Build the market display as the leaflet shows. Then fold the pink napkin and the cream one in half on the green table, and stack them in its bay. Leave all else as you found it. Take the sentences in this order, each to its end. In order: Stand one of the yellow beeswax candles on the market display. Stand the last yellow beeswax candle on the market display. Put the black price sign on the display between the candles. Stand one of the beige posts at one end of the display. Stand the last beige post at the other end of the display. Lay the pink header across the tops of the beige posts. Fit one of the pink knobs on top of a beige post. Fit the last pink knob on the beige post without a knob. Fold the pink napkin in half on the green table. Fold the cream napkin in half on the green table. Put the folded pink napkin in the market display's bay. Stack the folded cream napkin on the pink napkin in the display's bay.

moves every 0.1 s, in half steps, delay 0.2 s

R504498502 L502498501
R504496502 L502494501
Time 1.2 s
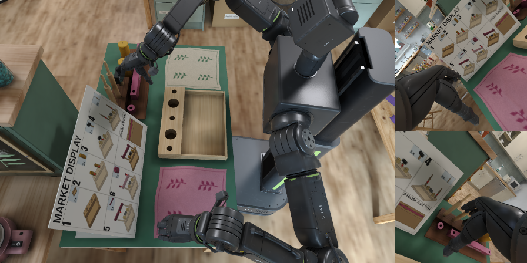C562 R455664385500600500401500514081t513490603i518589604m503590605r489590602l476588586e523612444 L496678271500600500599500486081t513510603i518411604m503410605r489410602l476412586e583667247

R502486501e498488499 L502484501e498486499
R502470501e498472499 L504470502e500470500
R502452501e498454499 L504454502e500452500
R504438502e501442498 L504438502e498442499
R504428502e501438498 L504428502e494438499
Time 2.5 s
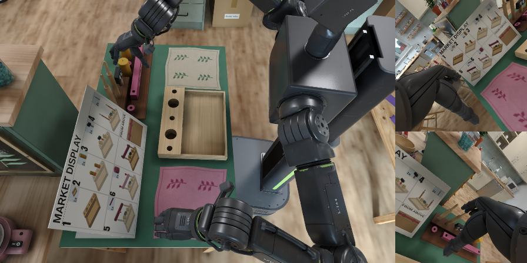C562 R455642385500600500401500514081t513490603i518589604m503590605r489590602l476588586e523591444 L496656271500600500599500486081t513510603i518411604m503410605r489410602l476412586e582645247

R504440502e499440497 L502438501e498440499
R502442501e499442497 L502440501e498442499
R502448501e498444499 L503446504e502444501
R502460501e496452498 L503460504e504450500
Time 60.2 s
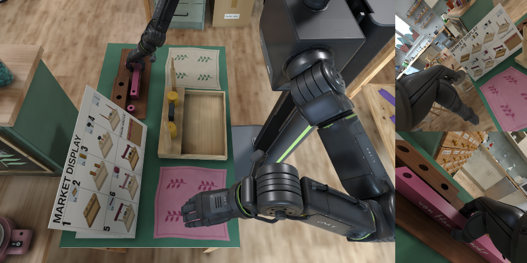C562 R441714441500600500400500499024t513519605i520556606m505556606r492534556l482533550e502618481 L512641276500600500600500506081t513510603i518411604m503410605r489410602l476412586e602629270

Rt501510498i499496498m500496498r500500498l500500499
Rt501515496i499494498m500493498l501500498
R502496501t501515496i499493498r500500497
R502480501t501516496i499492498m499492498l501501498e507496513
R504458497m499492497r500500498l501500498e511492522
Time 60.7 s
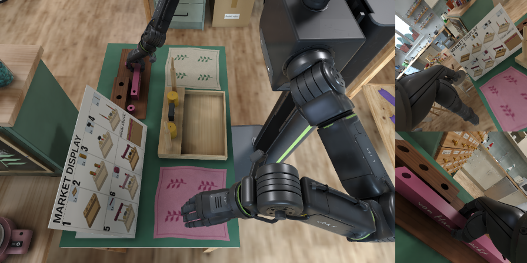C562 R441714441500600500400500499022t513520604i520555605m506555605r492534554l482533548e502618481 L512641276500600500600500506081t513510603i518411604m503410605r489410602l476412586e602629270

R513426484t501515496r500500498e519482536
R524400468r500500498l500500498e523478542
R532378454500502500500
R539370446r500500498l500500498
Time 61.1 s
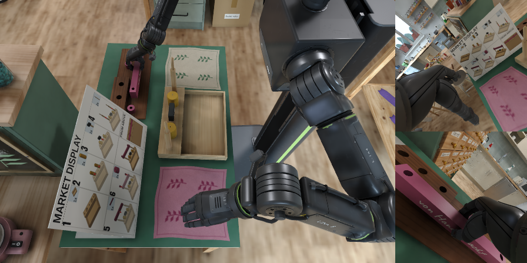C562 R442708440500600500400500499021t513520604i520554605m505554605r492534552l483533546e505616486 L512641276500600500600500506081t513510603i518411604m503410605r489410602l476412586e602630270

R541364442
R542364441r500500498l500501499
R543364439e505428491
R544366440500500500500e502428483
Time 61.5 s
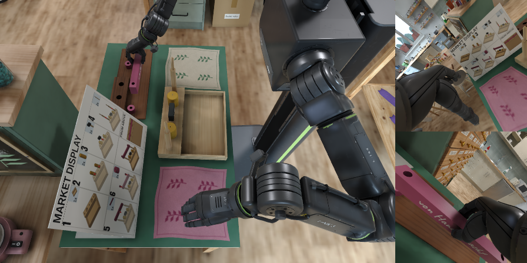C562 R447688431500600500400500500021t513520604i520554605m505554605r492533549l482533544e507608489 L512641276500600500600500506081t513510603i518411604m503410605r489410602l476412586e602630270

R546368436500502500500e502424476
R549372431r500501499l500501499e501422469
R554380422e498418453
R560390416e495422443
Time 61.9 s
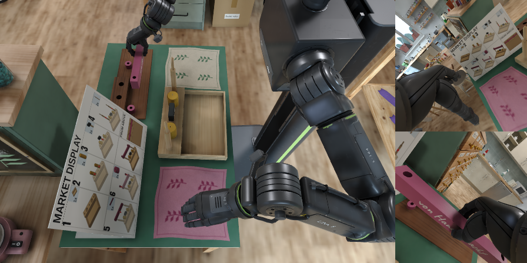C562 R454668422500600500400500500021t513520604i520554605m505554605r492534549l482534544e507597487 L512641276500600500600500506081t513510603i518411604m503410605r489410602l476412586e602630270

R562410411e494426433
R562428411500502500500r499501499e495424422
R560450416e498428417
R555466421e502428412
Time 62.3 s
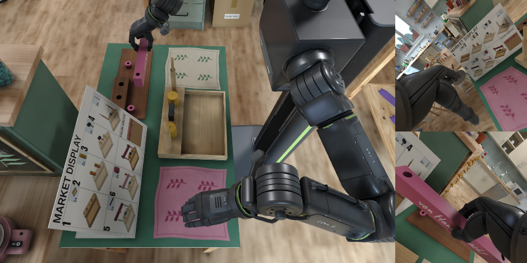C562 R462652409500600500400500501021t513520604i520554605m505554605r492534548l482535543e507585478 L512641276500600500600500506081t513510603i518411604m503410605r489410602l476412586e602630270

R553480424e501444414
R553490424e504450409
R555498425500502500500e506456405
R555506425e504468406
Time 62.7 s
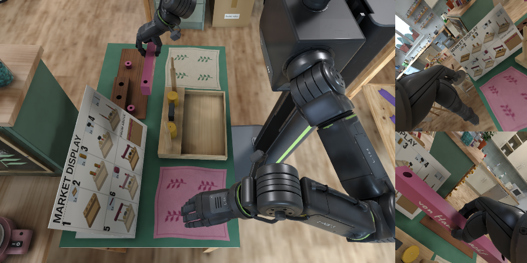C562 R470647396499600500400499502021t513520604i520554605m505554605r491535547l482535543e507575465 L512641276500600500600500506081t513510603i518411604m503410605r489410602l476412586e602630270

R553512424e499482410
R551516428e494496415
R545518438e495504426
R536516451e495506443
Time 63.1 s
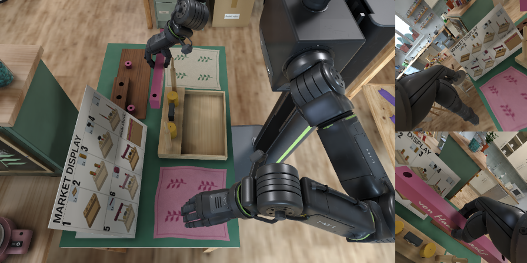C562 R478648384499600500400499503021t513520604i520554605m505554605r491535547l482535543e507571451 L512641276500600500600500506081t513510603i518411604m503410605r489410602l476412586e602630270

R524510470e498506462
hold
hold
hold
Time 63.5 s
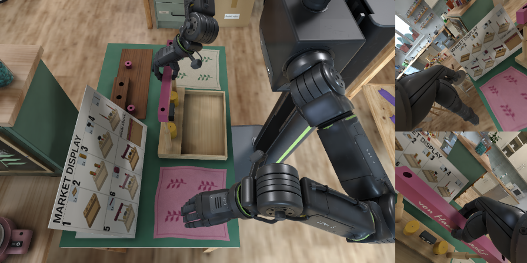C562 R483651376499600500400499503021t513520604i520554605m505554605r491535547l482535543e507572443 L512641276500600500600500506081t513510603i518411604m503410605r489410602l476412586e602630270

hold
R503506504
R503516504503498499500
R503522504
R503522504
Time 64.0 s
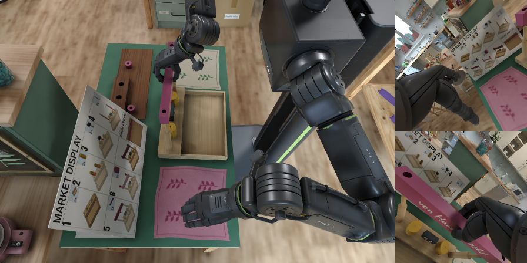C562 R483652376500600500400500503021t513520604i520554605m505554605r491535547l482535543e506572443 L512641276500600500600500506081t513510603i518411604m503410605r489410602l476412586e602630270

R502520501
R504518502
hold
hold
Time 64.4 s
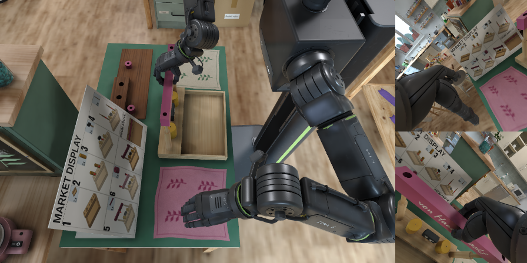C562 R483655376500600501400500502021t513520604i520554605m505554605r491535547l482535543e505574442 L512641276500600500600500506081t513510603i518411604m503410605r489410602l476412586e602630270

hold
hold
R501498503
hold
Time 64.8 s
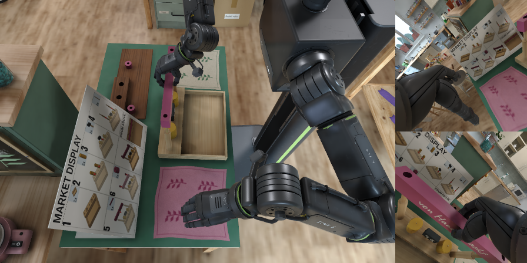C562 R483657376500600501400500502021t513520604i520554605m505554605r491535547l482535543e505575442 L512641276500600500600500506081t513510603i518411604m503410605r489410602l476412586e602630270

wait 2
R501512503
R502528501
R502544501499500502500
R502552501e486526479
R504554502e487528477
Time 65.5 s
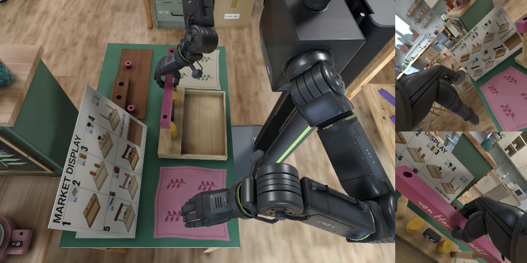C562 R483660376500600501400500502021t513520604i520554605m505554605r491535547l482535543e504577441 L512641276500600500600500506081t513510603i518411604m503410605r489410602l476412586e602630270

R503552504e487528477
R503542504
R503532504
hold
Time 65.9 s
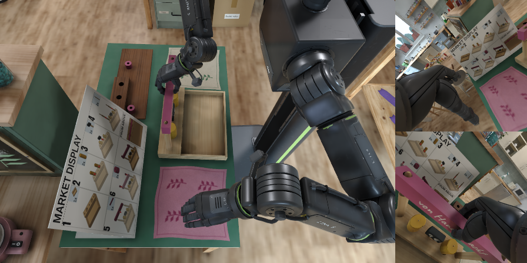C562 R483668376499600501400499502021t513520604i520554605m505554605r491535547l482535543e502581437 L512641276500600500600500506081t513510603i518411604m503410605r489410602l476412586e602630270

hold
hold
hold
hold
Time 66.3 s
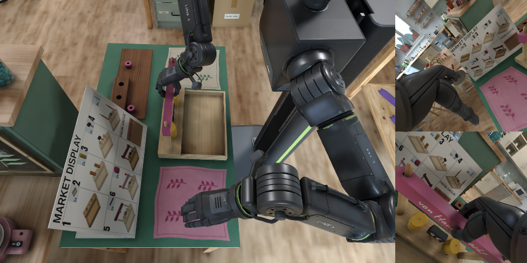C562 R483671376499600501400499502021t513520604i520554606m505554605r491535547l482535543e501583437 L512641276500600500600500506081t513510603i518411604m503410605r489410602l476412586e602630270

Rt500508499i499496499m500496499
Rt500499500i500499500m500499500
R502496501i500501500m500501500
R502494501t500499500i500502500m500502500
R502482501t500499500i500503500m500503500
R500466504500498500500t500498500i500503500m500503500
R494448511500490500500t500493500i500510500m500509500r500500502l500499502
R484440521500478500500t500488500i500514500m500514500r500499503l501498503
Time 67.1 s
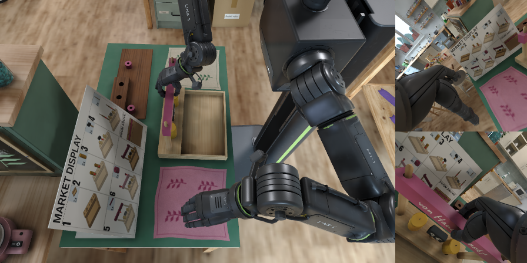C562 R483670376499600501400499502026t513518605i520557606m505557606r491535547l482535543e501582437 L512641276500600500600500506081t513510603i518411604m503410605r489410602l476412586e602630270

R468448537500466500500i500513500m500513500r500499506l500498504e505488591
R451462555500456500500l500499502e501506615
R441478566500452500500l500500501
R435488569500450500500r500500502l501500501
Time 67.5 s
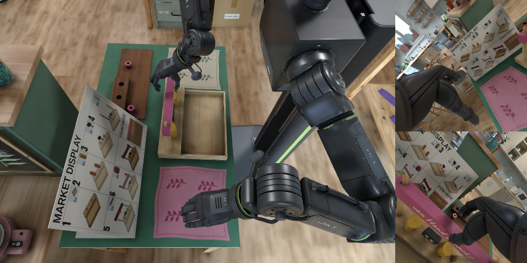C562 R480661379499600501400499490051t513507605i520571606m505571606r491534551l482533546e503579449 L512641276500600500600500506081t513510603i518411604m503410605r489410602l476412586e602630270

R436500563500450500500
R439512553500452500500r500500502l500500501
R443526542499452502500l500500501
R446540532499450502500l500500501
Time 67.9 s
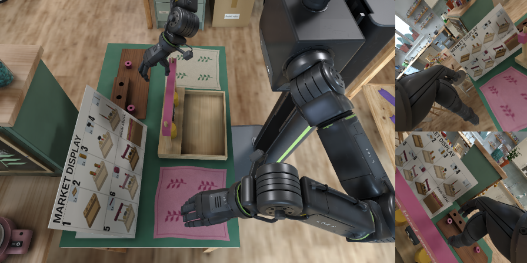C562 R470660389500600501406500465054t513505605i520572606m505572606r491534554l482533548e503582465 L512641277500600500600500506081t513510603i518411604m503410605r489410602l476412586e602630270

R448556520499450502500l501500501e486560533
R451568510500450500500l501500501e478578520
R453580502498450499500l500500501e475586509
R454584497500450500500l500500501e475590500
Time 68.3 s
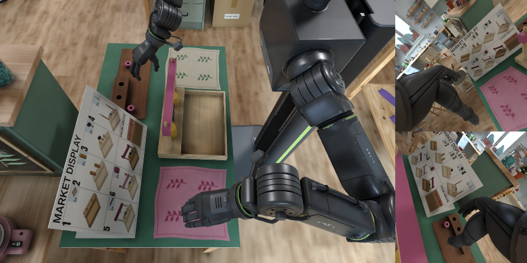C562 R462666393499600501419500442054t513505605i520572606m505572606r491534555l482533549e502590471 L512641276500600500600500506081t513510603i518411604m503410605r489410602l476412586e602630270

R455588494497450501500e476588489
R456588492499450502500e479590484
R456590492499450502500
R454588493499450502500
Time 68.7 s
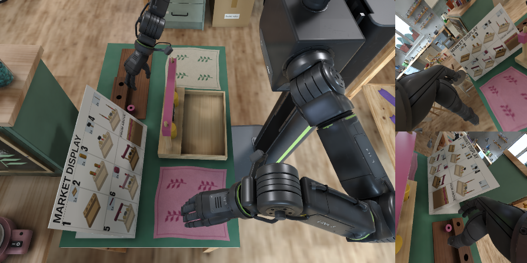C562 R455679393500600501437501423054t513505605i520573606m505572606r491534555l482533550e498603470 L512641276500600500600500506081t513510603i518411604m503410605r489410602l476412586e602630270

R455588494499450502500
R455588494499450502500
R458588493499450502500
R461584492497452501500
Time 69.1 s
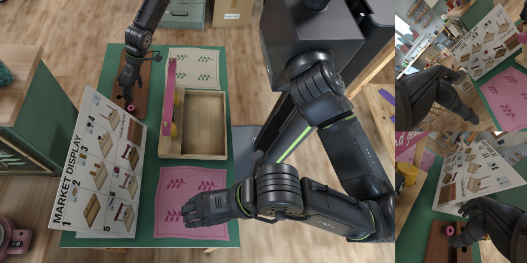C562 R447693391500600501459501409054t513505605i520573606m505572606r491534555l482533550e496621466 L512641276500600500600500506081t513510603i518411604m503410605r489410602l476412586e602630270

R469570494497460501500
R480552496497470501500
R489530499
R497514501
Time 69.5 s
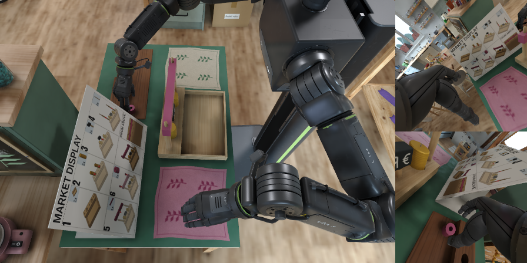C562 R441705390501600500481500402054t513505605i520573606m505572606r491534555l482533550e497637455 L512641276500600500600500506081t513510603i518411604m503410605r489410602l476412586e602630270

hold
hold
hold
hold
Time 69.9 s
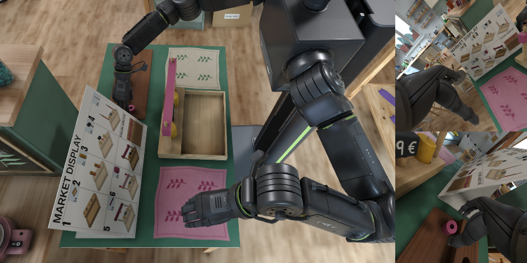C562 R440708390500600500487500401054t513505605i520573606m505572606r491534555l482533550e497639453 L512641276500600500600500506081t513510603i518411604m503410605r489410602l476412586e602630270

R504514502t500504500i500497500m500495500
R506532501
R508544502t500504500i500497500m500495500
R505546503t500504500i500496500m500495500
R504534502t500504500i500496500m500494500
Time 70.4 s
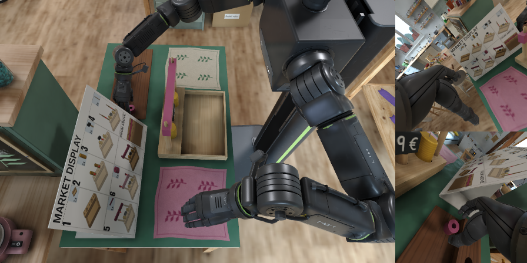C562 R440712390500600500487500401047t513509605i520570606m505568606r491534555l482533550e498641452 L512641276500600500600500506081t513510603i518411604m503410605r489410602l476412586e602630270

Rt500504500i500495500m500494500
Rt500504500i500494500m500494500
Rt500504500i500494500m500494500
Rt500504500i500493500m500494500
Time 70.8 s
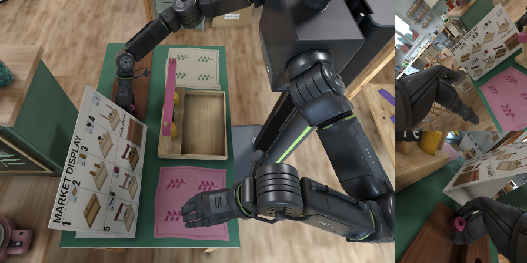C562 R441716390500600500487500401037t513513605i520564606m505561606r491534555l482533550e499644449 L512641276500600500600500506081t513510603i518411604m503410605r489410602l476412586e602630270

Rt500505500i500493500m500494500
Rt500505500i500493500m500494500
Rt500505500i500493500m500494500
Rt500501500
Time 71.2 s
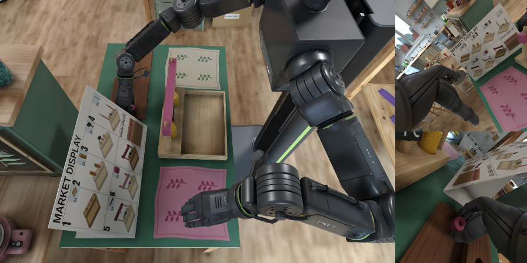C562 R441716390500600500487500401024t513518605i520556606m505554606r491534555l482533550e499644449 L512641276500600500600500506081t513510603i518411604m503410605r489410602l476412586e602630270

R504494502t500506498i499497498m500498498
R504480502t501513497i499495498m500496497r500500498l500500498
R506460501t501517496i499494498m500495497l501500498e490468522
R521432500i499493498r500500497
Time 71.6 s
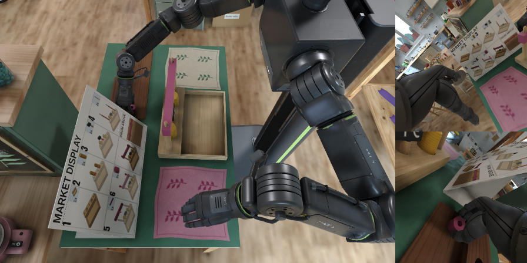C562 R441716390500600500487500401022t513518604i520554605m505552605r491534555l482533549e499644450 L512641276500600500600500506081t513510603i518411604m503410605r489410602l476412586e602630270

R540406497i498492498m500494498l501501498
R560388494500500500500r500500498
R570378493r500500498l500500498
R575374493e497400567
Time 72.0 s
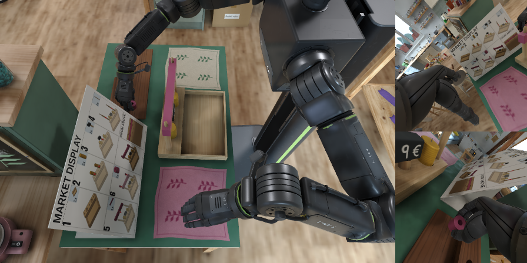C562 R445704389499600500487500401021t513520604i520554606m505552605r491534552l482534547e497634459 L512641276500600500600500506081t513510603i518411604m503410605r489410602l476412586e602630270

R577372492r500500498l500500498e502398558
R577372492e504402548
R578372490r500500498l500501498e510404540
R576372487e511408526
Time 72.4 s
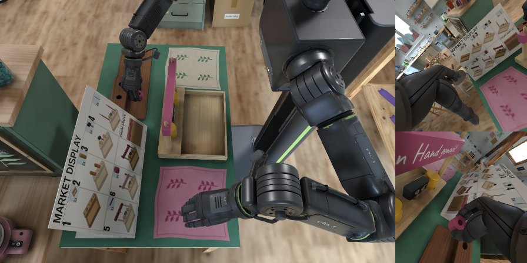C562 R455685387499600500486500401021t513520604i520554606m505552605r492534550l482533545e497619469 L512641276500600500600500506081t513510603i518411604m503410605r489410602l476412586e602630270

R577374480
R577380467r500501498l500501499
R578388454
R572404439
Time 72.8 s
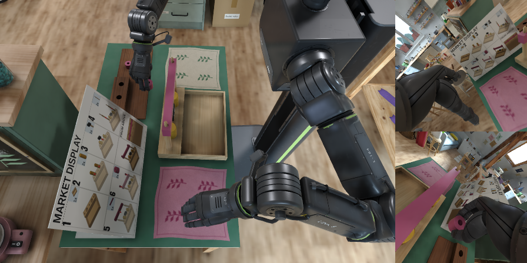C562 R467666384499600500486500401021t513520604i520554606m505552605r492534548l482534543e499605473 L512641276500600500600500506081t513510603i518411604m503410605r489410602l476412586e602630270

R562422429e499438452
R550446425
R541464420r500501500
R533480418
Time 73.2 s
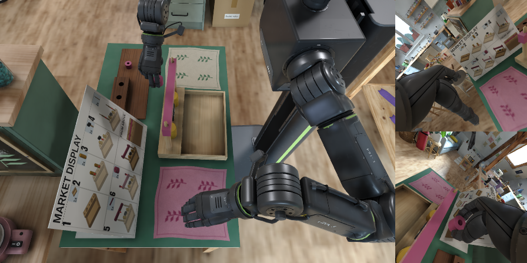C562 R476653374499600500487500401021t513520604i520554606m505552605r492535547l482535543e499595467 L512641276500600500600500506081t513510603i518411604m503410605r489410602l476412586e602630270

R527490417
R524500415e491492417
R519508415e492498414
R516514413e494504410
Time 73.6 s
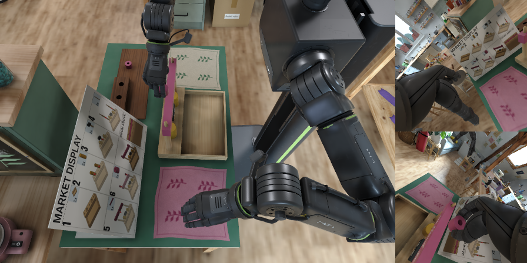C562 R481651361500600500487500401021t513520604i520554606m505552605r492536547l482535543e497592456 L512641276500600500600500506081t513510603i518411604m503410605r489410602l476412586e602630270

R512518415e496510411
R510518428
R507516445
R505510466
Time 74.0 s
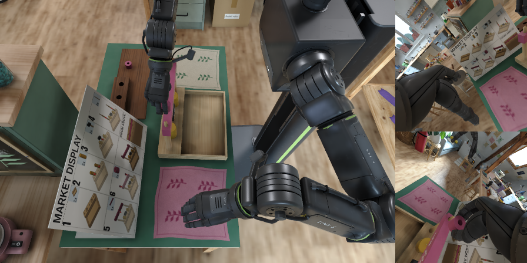C562 R483653348500600500487500401021t513520604i520554606m505552605r492536547l482535543e497593443 L512641276500600500600500506081t513510603i518411604m503410605r489410602l476412586e602630270

hold
hold
hold
hold
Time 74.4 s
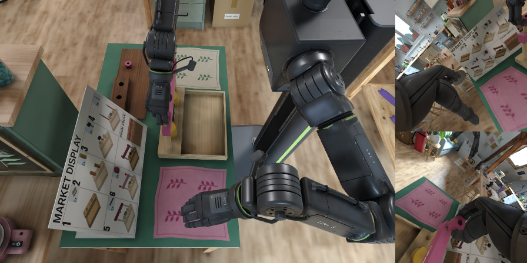C562 R483655343500600500487500401021t513520604i520554606m505552605r492536547l482535543e497594438 L512641276500600500600500506081t513510603i518411604m503410605r489410602l476412586e602630270

R499506502498500499500
R496514503497500496500
R496520503
R496524503497500496500
R499530502
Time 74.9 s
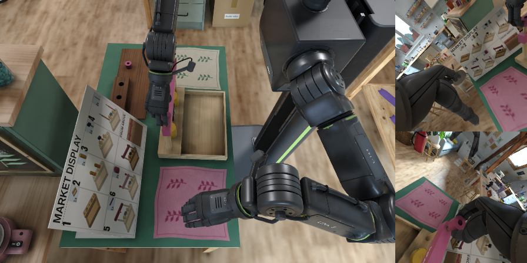C562 R482656343501600499487499401021t513520604i520554606m505552605r492536547l482535543e496596438 L512641276500600500600500506081t513510603i518411604m503410605r489410602l476412586e602630270

R502534501
R504534502
R504526502
R501516503t502514497r500501499
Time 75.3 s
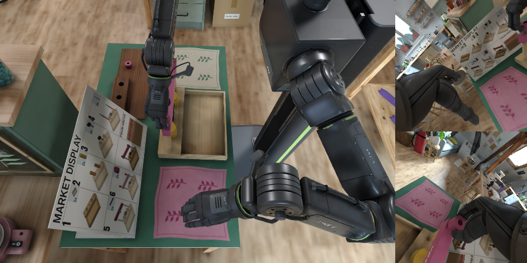C562 R482661343502600499487499401021t513520604i520554606m505552605r492536547l482535543e495599438 L512641276500600500600500506081t513510603i518411604m503410605r489410602l476412586e602630270

hold
hold
hold
hold
